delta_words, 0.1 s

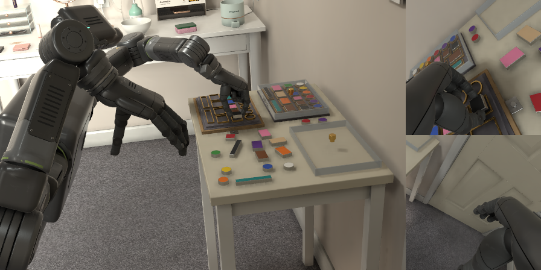R -130 421 836, 0 100 0, 100 0 2, 96, tips 15 -12 123, 21 106 124, 4 106 125, -13 107 122, -28 104 102. L 47 640 1456, 2 100 0, -99 2 -11, 11, tips 15 -29 124, 15 -65 125, 7 -45 63, -10 -42 56, -22 -41 51. Base. Camera 684, -4 44 90, 100 8 0

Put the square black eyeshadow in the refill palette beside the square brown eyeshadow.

R right 0 L left 1 down 4 tipaway 1 close 11t500491498i501507498m500501500r500500500l501500500 B500500500
